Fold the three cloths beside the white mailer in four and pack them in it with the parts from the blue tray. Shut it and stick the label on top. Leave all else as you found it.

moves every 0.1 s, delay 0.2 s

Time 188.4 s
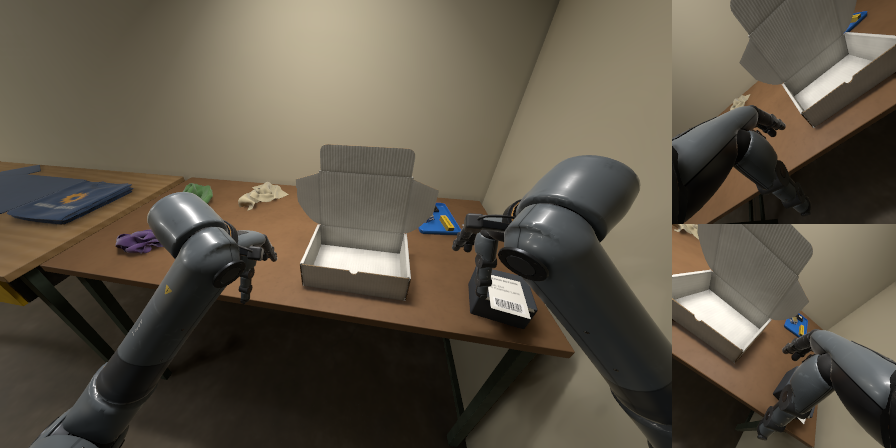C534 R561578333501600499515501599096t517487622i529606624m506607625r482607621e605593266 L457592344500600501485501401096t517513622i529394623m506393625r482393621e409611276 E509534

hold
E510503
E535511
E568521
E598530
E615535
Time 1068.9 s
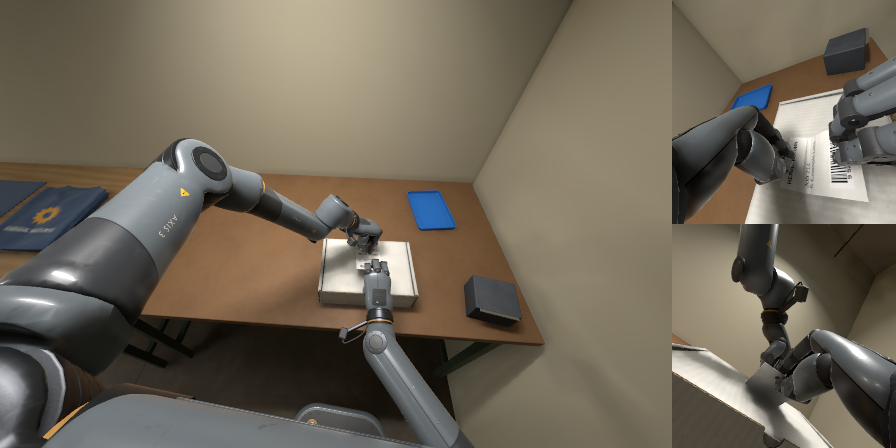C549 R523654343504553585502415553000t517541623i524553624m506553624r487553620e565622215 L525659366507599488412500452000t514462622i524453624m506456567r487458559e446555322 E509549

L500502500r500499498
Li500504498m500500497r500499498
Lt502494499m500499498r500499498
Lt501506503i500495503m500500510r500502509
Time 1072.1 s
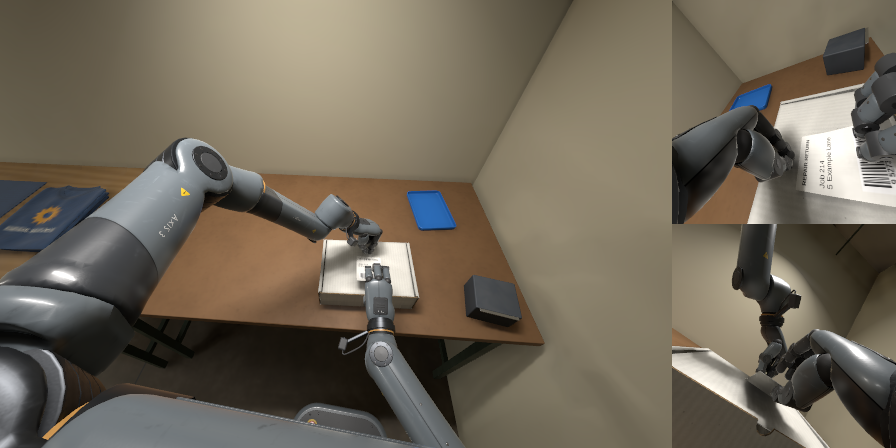C549 R523652335504556583503417556019t517529624i525565624m506565625r486565621e565620206 L525659366507599488412500452000t514461623i523453624m506456568r487459560e446555322 E509549

R501496488 Lt501498499m500500501r500500501
R501496488t499499500 Lt501498499m500500502
R501495488 L500502500t501495498i500501499m500500502r500500502
R502496489 Lt502491497i500504497m500500499r500500499
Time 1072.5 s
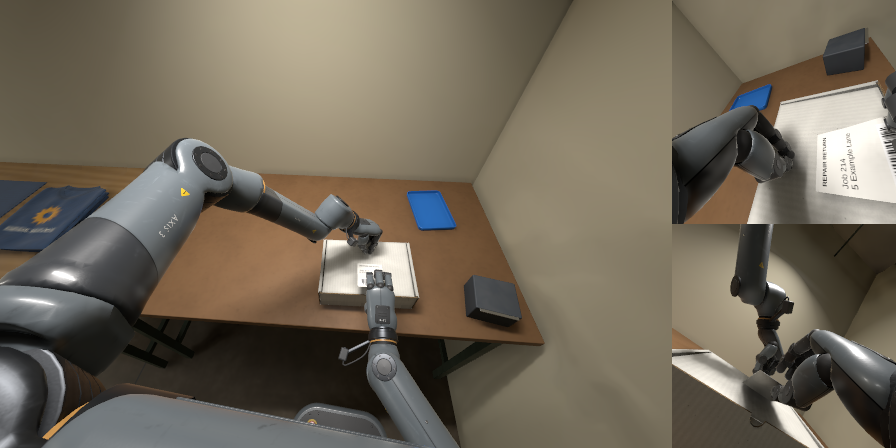C549 R523650329504556583503417556019t517530624i525565624m506565625r486565621e566618201 L525659366507599488412500452000t514462622i524453624m506456567r487459560e446555322 E509549

R502497493t500499499 Li500504498m500500498r500499498
R501499497 L500502501t501494498i500500499m500500497
Lt501499500i501495501m500499498r500499498
Lm500499500r500500501
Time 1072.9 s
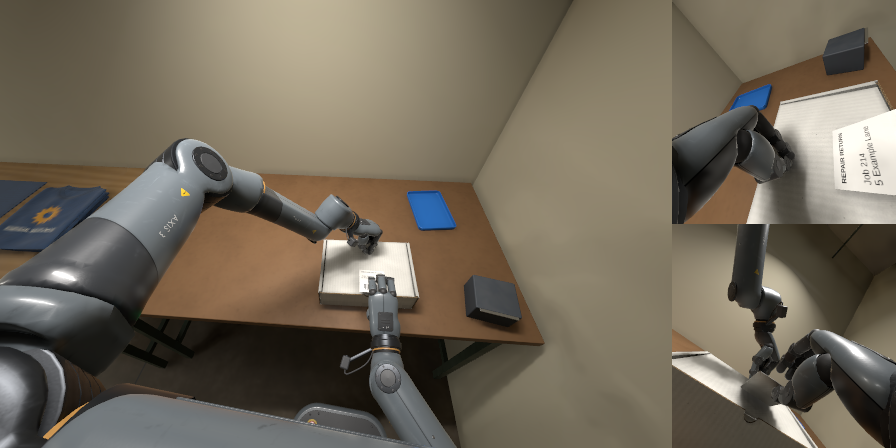C549 R524649325504556583503417556020t516528623i525565624m506565625r486565621e567617198 L525659366507599488412500452000t514461622i523454623m506456566r487458559e446555322 E509549

R500500501 Lt501498499i500497500m500500502r500501502
Lt501494497i500502498
Rt501500501 Lt501492497i500503498m500500499r500500499
Rt501498501i500501500m500499500 Lt501493497i500502498r500499498
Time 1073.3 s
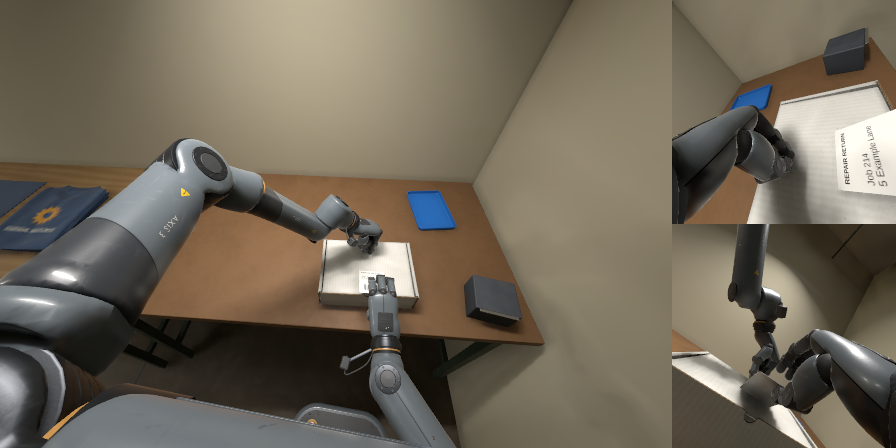C549 R524649325504556583503417556020t516528623i525565624m506565625r486565621e567617198 L525659366507599488412500452000t514461622i523453624m506456567r487458560e446555322 E509549

Ri500496501m500495500r500496500 L500500501t501497499i500497500m500500497r500499497
Rt500499500i500496500m500495500 L500497501t501500500i501494501m500500499r500500499
Ri500495500m500495500r500496500 L500494501t501500500m500500502r500501501
Ri499494500m500495500r500496500 L500490500m500500503r500501503
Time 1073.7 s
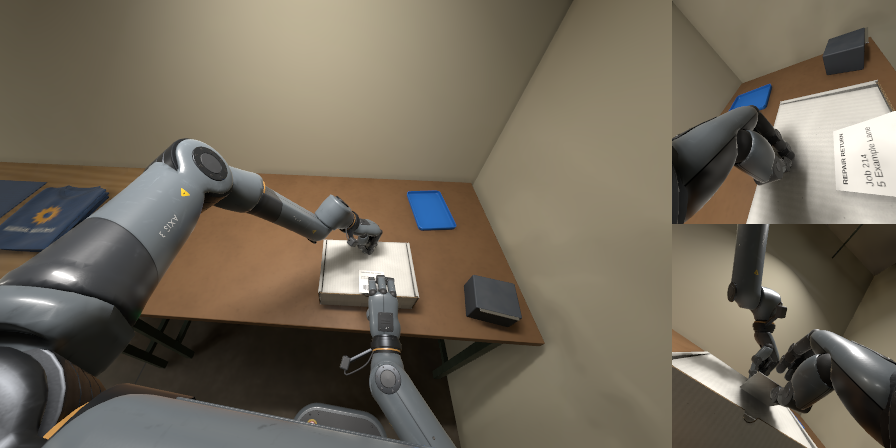C549 R523649325504556583503417556018t517526624i525562625m506560625r486561621e567617198 L525659366507599488412500452000t513462621i524453624m506456564r487458557e446555322 E509549

Rm500495500r500496500 L500488500499500500500m500500503
Ri499494500m500494500r500496500 L500488501r500500502
Ri499494500m500495500r500496500 L500490502498501499500m500500501
Rt500504499i500498499m500500499r501493500 L500490504497502498500i500497500
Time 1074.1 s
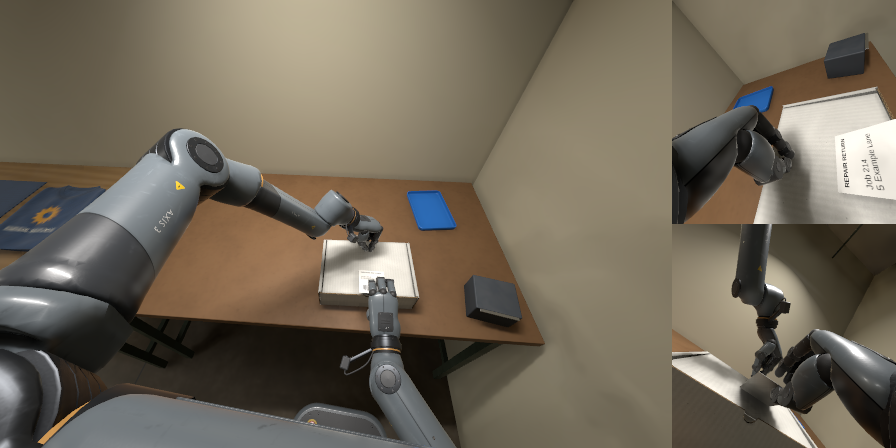C549 R524649325504556583503417556013t517527624i524557625m506555625r487557621e567617198 L525655366507599487412500452000t513462621i524452624m506456568r487459560e446551322 E509549

Rt500508499i500498498m500500499 L500490507496502498500m500500501
Rt501511498i500497498m500500499 L500491508496502499500
Rm500499499 L500492507497501499500t501498500
Rt500507498i500496499m500497499r500497500 L500494505498501499500
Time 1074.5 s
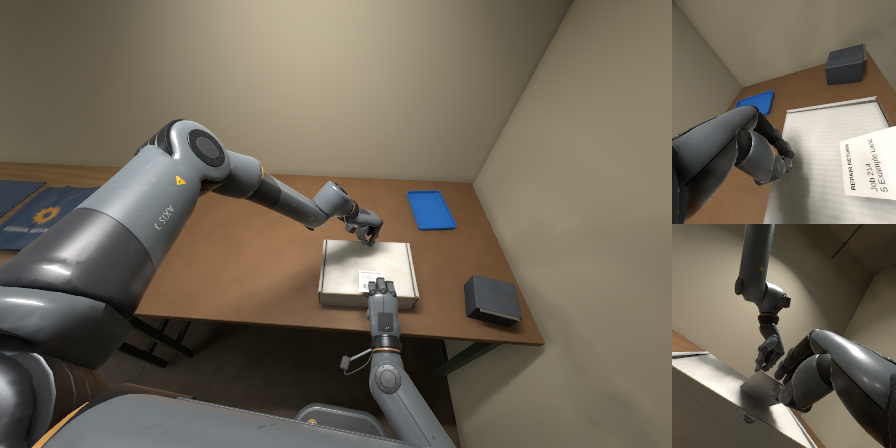C549 R524649325504556583503417556000t518535622i524552623m506553624r487551621e567617198 L526650369509598482411500455000t513462621i524453624m506456569r487458561e448548322 E509549

L500496504499501499500
Rt500504499i500496499m500497500
hold
Rt501505499
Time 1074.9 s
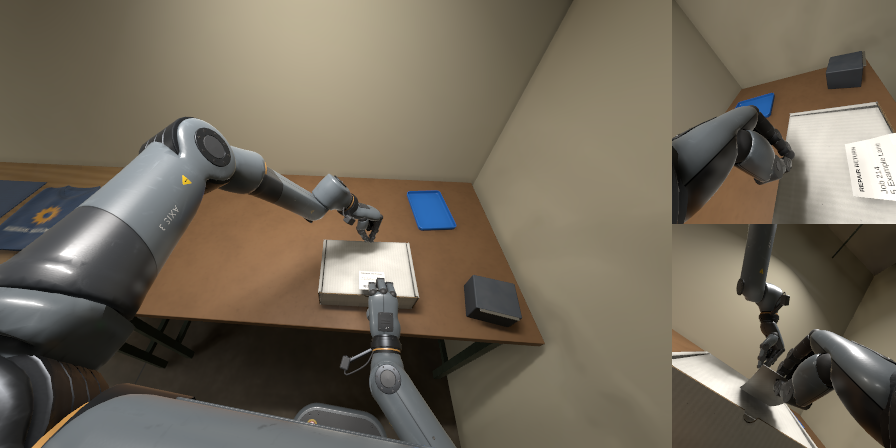C549 R523649325504556583503417556000t517537622i524551623m506551624r487548621e567617198 L525648370510597480410500455000t513462622i524453624m506456569r487458561e449548322 E509549

Rt501506499i500496499m500497499
R500499500501500500500 Li500497500
R500496500502500500500i500495499
R500495501503500500500t501507498m500497499
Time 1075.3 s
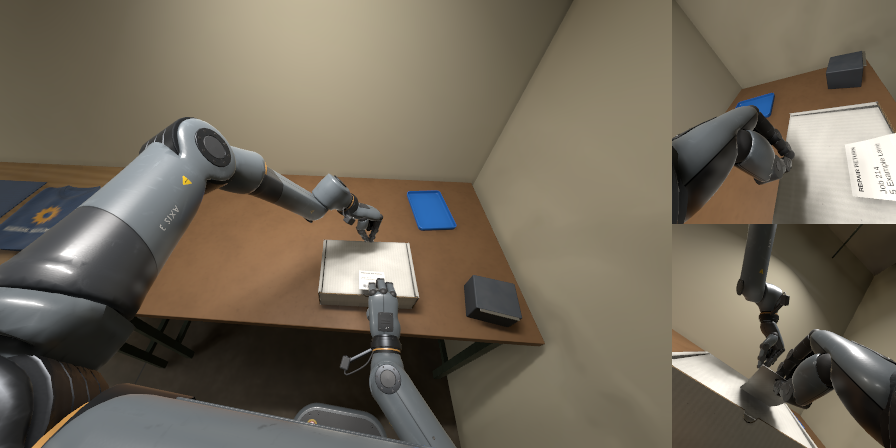C549 R523648325504555583503417555000t517537623i524550624m506550624r487548621e567617198 L525649370510598480410500455000t513462622i524453624m506456569r487458561e449548322 E509549

R500495501503500500500i500494498
R500495500503499500500t501508498m500497499
R500495502503499500500
R500496504503500500500m500497499
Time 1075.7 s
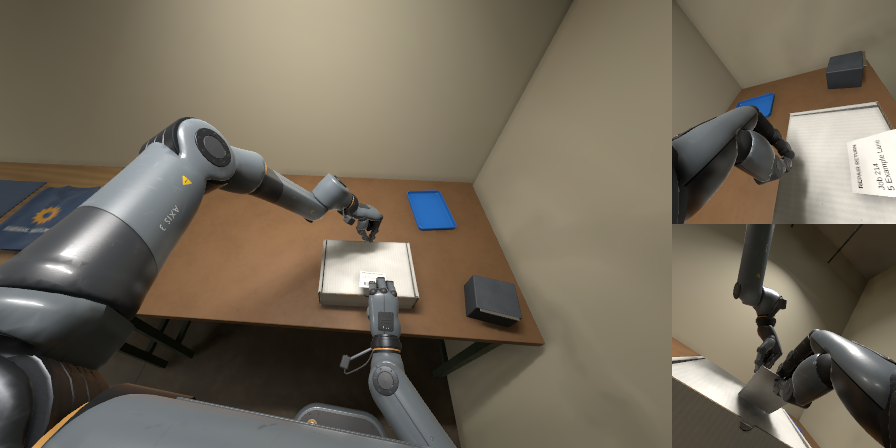C549 R523646326503552586502414551000t517536623i524549624m506550624r487548621e569617199 L525649370510597480410500455000t513462622i524453624m506456569r487458561e449548322 E509549

R500497505503500500500
R500497504503500500500
R500498504503500500500
R500498505503500500500 Lt502498500
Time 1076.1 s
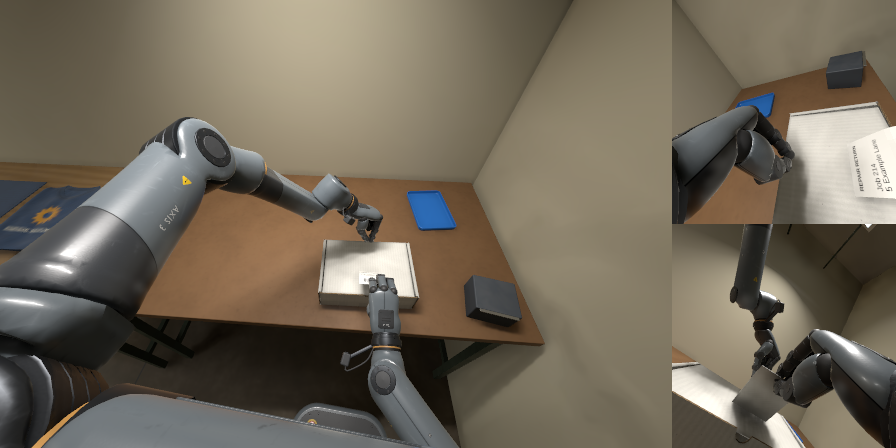C549 R523645327503548588502412548000t517537623i524549624m506550625r487548621e570618201 L525649370510598480410500455000t513462622i524453624m506456569r487458561e449548322 E509549

R499499506 Li500498500
R499500506 Li500498500
R500500506501500500500
R500500505
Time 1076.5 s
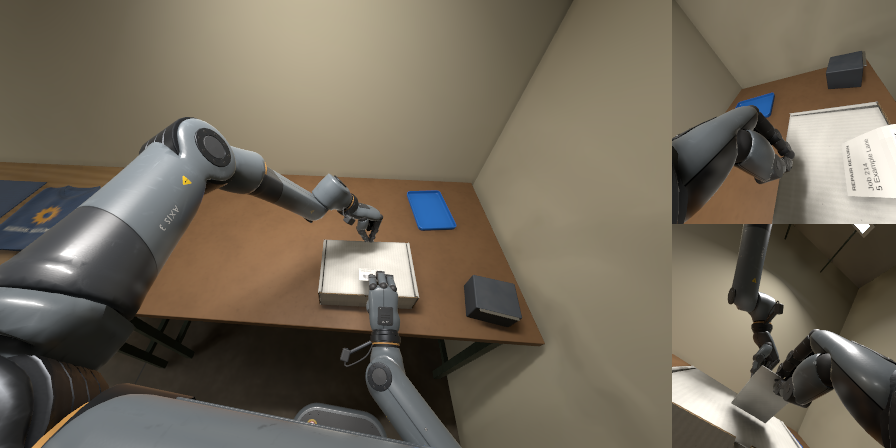C549 R523644330503546589502411546000t517537623i524549624m506550625r487548621e570619204 L525649370510598480410500455000t514462622i523453624m506456569r487458561e449548322 E509549

R499499505
R499499505 Li500497500
R500500506501500500500
R500500506
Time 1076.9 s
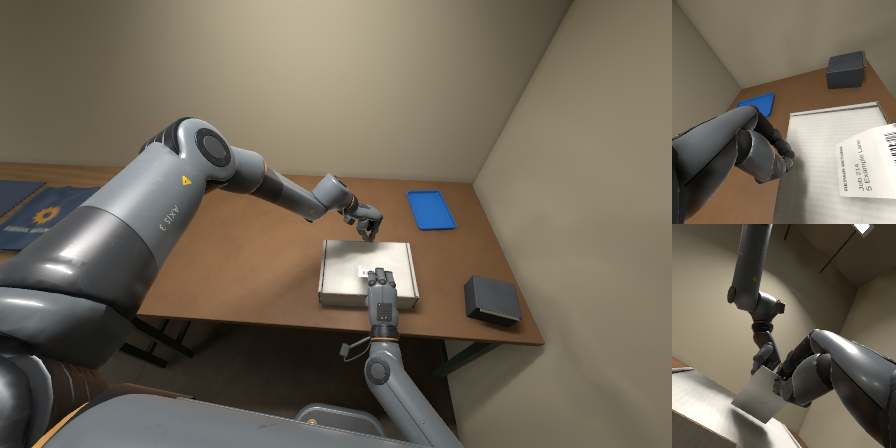C549 R523644332503545589502411545000t517537623i524549624m506550625r487548621e569619206 L525649370510598480410500455000t514462622i523453624m506456569r487458561e449548322 E509549

R500500506
R500500505
R499500505501500500500
R499500505
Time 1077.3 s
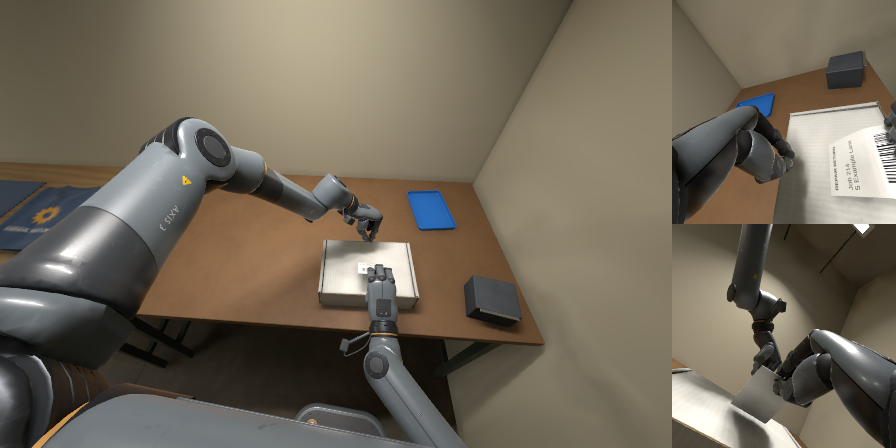C549 R523644335503544590502410544000t517537623i524549624m506550625r487548621e569620208 L525649370510598480410500455000t514462622i523453624m506456569r487458561e449548322 E509549

R500500506
R500500506e502501507
R500500505501500500500
R500500505
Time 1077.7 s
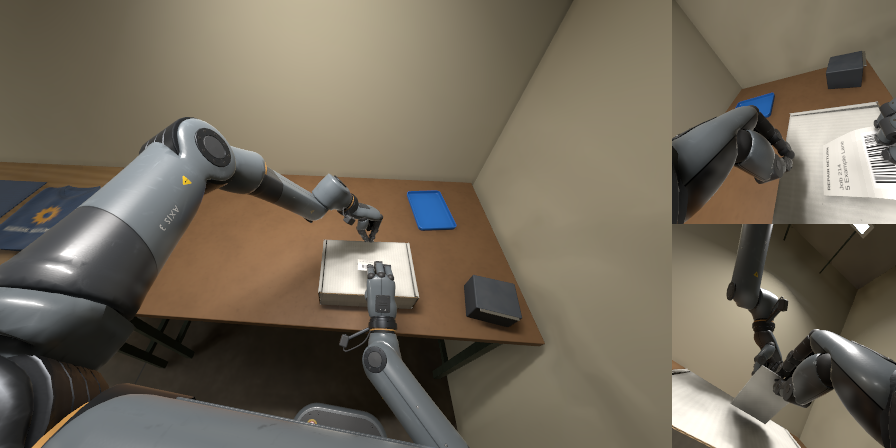C549 R523644338503543590502410543000t517537623i524549624m506550625r487548621e569621211 L525649370510598480410500455000t514462622i523453624m506456569r487458561e449548322 E509549

R500500506
R500500506
R500500505
R500501505 Lt501498499
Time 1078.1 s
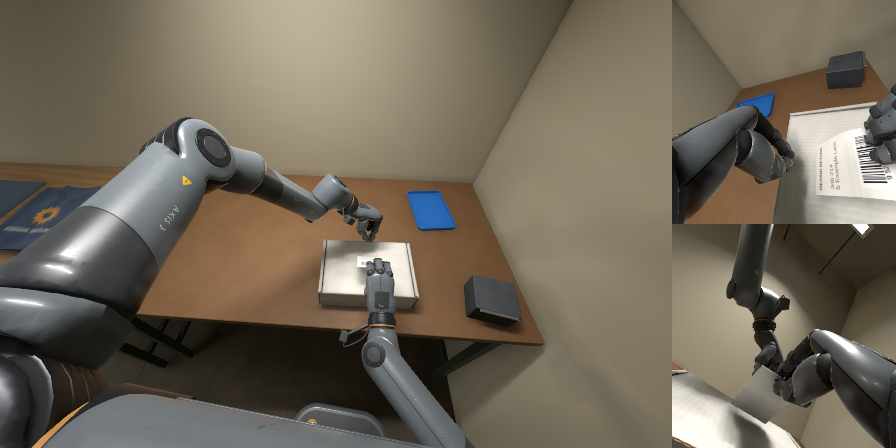C549 R523644340504543590502410543000t517537623i524549624m506550625r487548621e569621213 L525649370510598480410500455000t514462622i523453624m506456569r487458561e449548322 E509549

R500501505
R500501506499500500500
R500501506
R500501505m500496498 Lt501498500
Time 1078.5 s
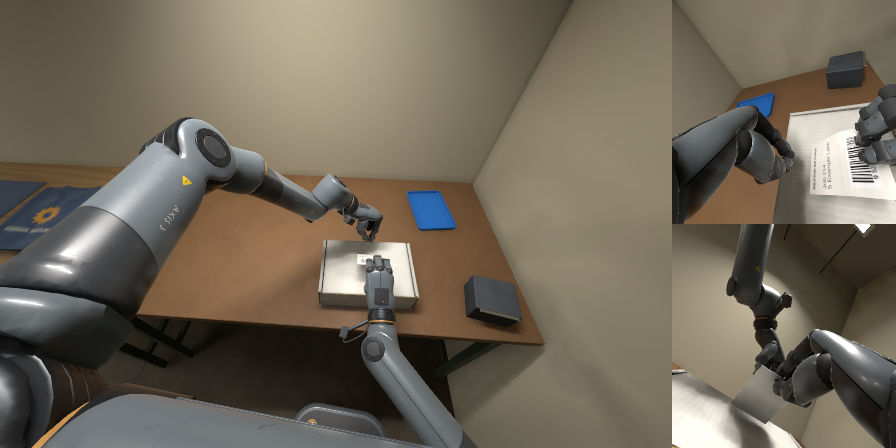C549 R523645343503543590502410543000t517537623i524549624m506550625r487548621e568622215 L525649370510598480410500455000t514462622i523453624m506456569r487458561e449548322 E509549

R500501505
R501501505
R501502505
R500502505499500500500
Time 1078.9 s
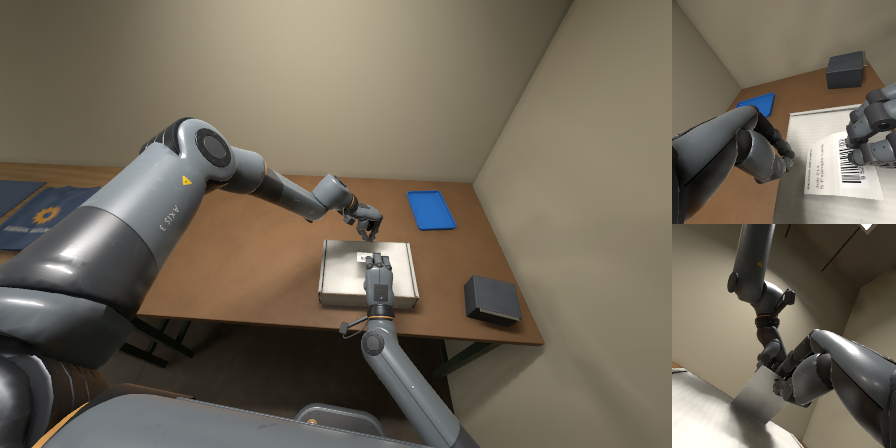C549 R523645345504543590502410543000t517537623i524549624m506549625r487548621e567622217 L525649370510598480410500455000t514462622i524453624m506456569r487458561e449548322 E509549

R500502505
R500501504
hold
Li500497500
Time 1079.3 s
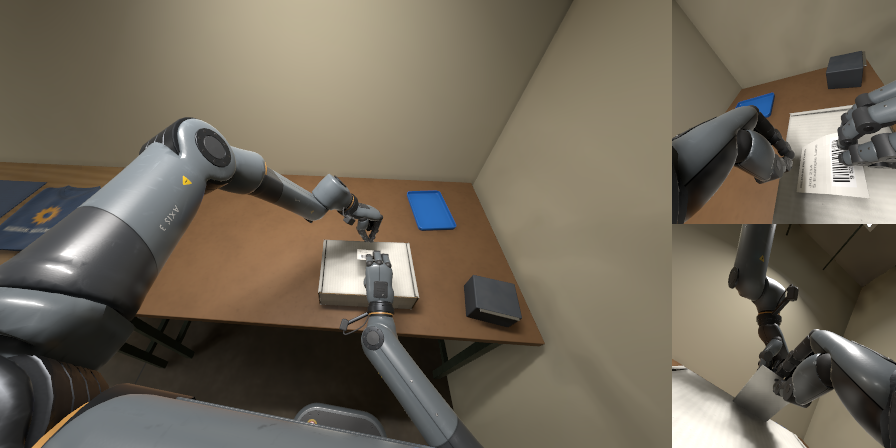C549 R523646347504544590502410544000t517536623i524549624m506549625r487548621e567623219 L525649370510598480410500455000t514462622i524453624m506456569r487458561e449548322 E509549

hold
hold
R500501499500498500500
R500502497500495499500
R500502496500495499500 L500500499
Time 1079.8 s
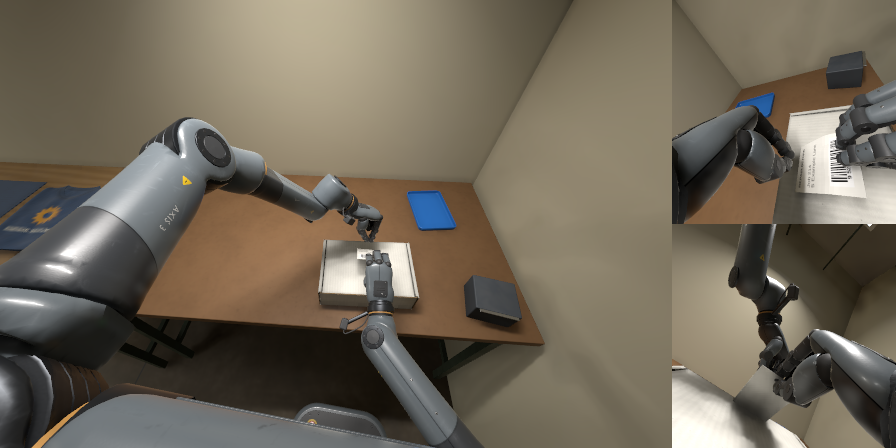C549 R523646347503544590502410544000t517536623i524549624m506549625r487548621e567623219 L525649370510598480410500455000t514462622i524453624m506456569r487458561e449548322 E509549

R500503496499497500500 L500500498
R500504497 L500500498501501501500
R500504497498499500500 L500500499502501501500
R499504496 L500501498
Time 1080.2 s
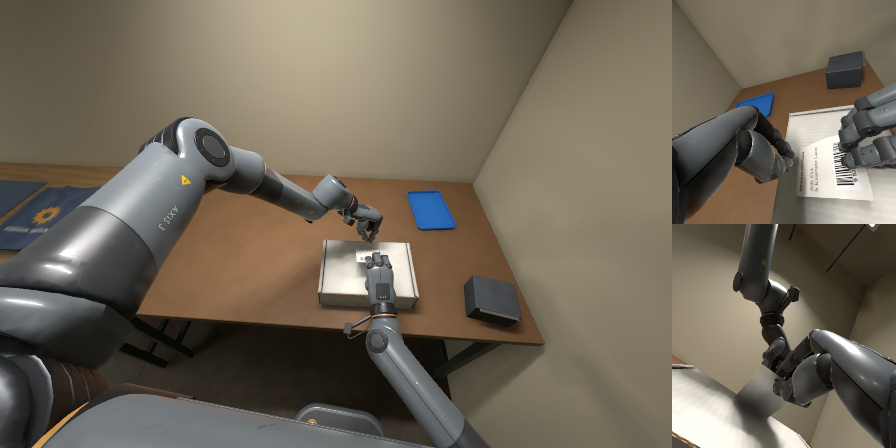C549 R523648345498545589499411545000t517536623i524549624m506549625r487548621e570622218 L525649370509598481410500456000t514462622i524453624m506456569r487458561e449548322 E509549

R500504496498500500500 L500502497501501501500
R500505496498500500500 L500502497
R500504497498500500500 L500501497501501500500
R500504497497500500500 L500501497501501500500
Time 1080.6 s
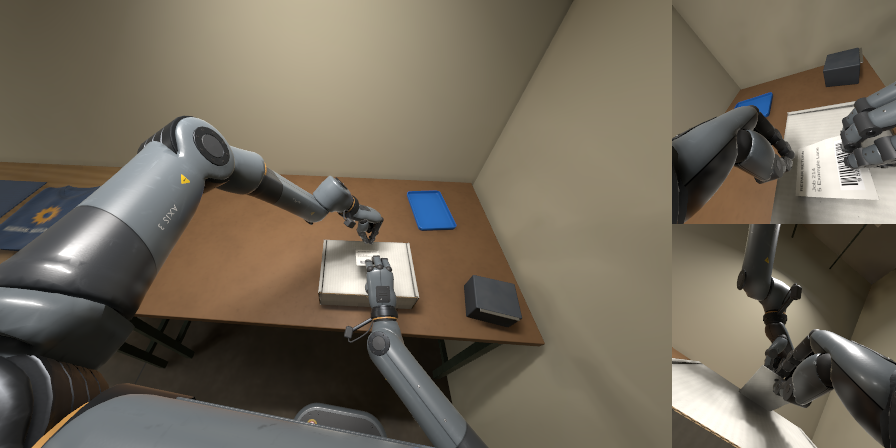C549 R523650344498548588499412548000t517536623i524549624m506549625r487548621e570622216 L525650369508598482410499457000t514462622i524453624m506456569r487458561e449547322 E509549

R500504497497500500500 L500502497
R500505497496500500500 L499503497
R500504497496500500500 L499504496501500500500
R500504497495500500500 L499504496
